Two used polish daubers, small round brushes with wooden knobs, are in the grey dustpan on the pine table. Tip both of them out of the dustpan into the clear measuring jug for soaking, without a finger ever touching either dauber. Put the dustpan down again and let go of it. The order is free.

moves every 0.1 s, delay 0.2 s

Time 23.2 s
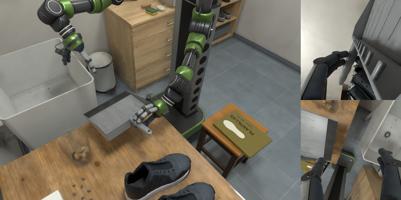C547 R426650442500600500411500546126t500425646i512574647m488574647e458604522 L489681386421501438497600506017t500517644i512486644m488480645e563637497

L504555506
L502545504
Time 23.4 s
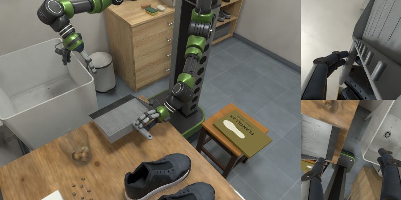C547 R425650442500600500411500546126t500425646i512574647m488574647e458604522 L491691388419501442496600507017t500517644i512486644m488480645e562637494

L502534503
L501526502
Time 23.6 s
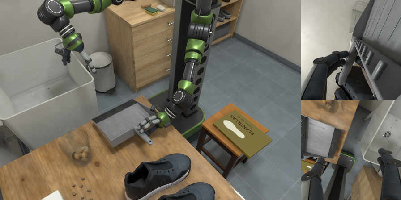C547 R425650442500600500411500546126t500425646i512574647m488574647e458604522 L491701388417501444496600507017t500517644i512486644m488480645e561637489

L501519502
L500513501
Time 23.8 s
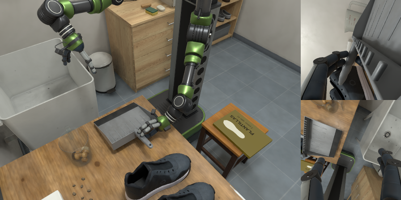C547 R425650442500600500411500546126t500425646i512574647m488574647e458604522 L492707389417501444496600507017t500517644i512486644m488480645e559637485

L500510502
L500508501
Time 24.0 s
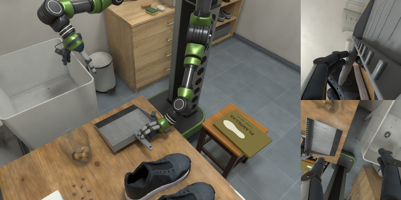C547 R425650442500600500411500546126t500425646i512574647m488574647e458604522 L492711389417501444497600507017t500517644i512486644m488480645e558637482

hold
L500503501501500500500
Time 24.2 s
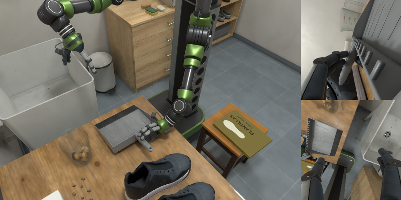C547 R426650442500600500411500546126t500425646i512574647m488574647e458604522 L492713389417501444497600507017t500517644i512486644m488480645e558637480

L500500501
hold
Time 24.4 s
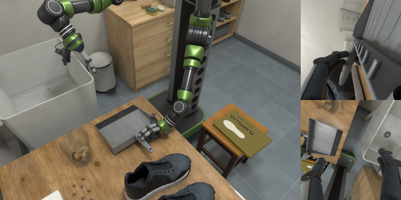C547 R426650442500600500411500546126t500425646i512574647m488574647e458604522 L492714389417502444497600507017t500517644i512486644m488481645e557636479

hold
L500499501502500499500t500484494i500512495m500518493
